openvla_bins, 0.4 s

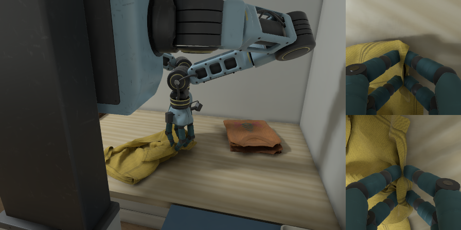R 22 95 827, 0 92 40, 62 31 -72, 0, tips 19 -9 131, 19 6 132, -19 9 132, -19 -8 132. L 28 31 986, -3 93 37, 99 -2 12, 0, tips 18 5 132, 19 -10 132, -19 -8 132, -19 7 132. Base. Camera 465, -2 -93 -38

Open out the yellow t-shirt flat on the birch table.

134 116 133 127 111 121 0 128 128 128 128 128 128 128 128 128 128 128 128 116 117 132 128 112 119 0 128 128 128 128 128 128 128 128 128 128 128 128 128 128 128
